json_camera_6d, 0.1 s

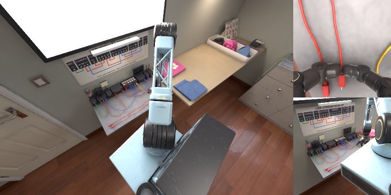R 97 -4 1225, -1 58 82, -35 -77 54, 0, tips 0 -13 158, 30 125 156, 0 10 160, -30 124 157. Base. Camera 995, 0 -59 -81
{"arm": {"position": [0.097, -0.004, 1.225], "rotation": [-0.936, 0.282, -0.210, -0.351, -0.765, 0.539], "gripper": 0.000, "thumb": [0.000, -0.013, 0.158], "index": [0.030, 0.125, 0.156], "middle": [0.000, 0.010, 0.160], "ring": [-0.030, 0.124, 0.157]}, "base": [0.000, 0.000, 0.000]}

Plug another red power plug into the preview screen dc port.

{"arm": {"position": [0.095, -0.009, 1.220], "rotation": [-0.936, 0.282, -0.210, -0.351, -0.765, 0.539], "gripper": 0.000, "thumb": [0.000, -0.010, 0.156], "index": [0.030, 0.125, 0.156], "middle": [0.000, 0.005, 0.157], "ring": [-0.030, 0.125, 0.157]}, "base": [0.000, 0.000, 0.000]}
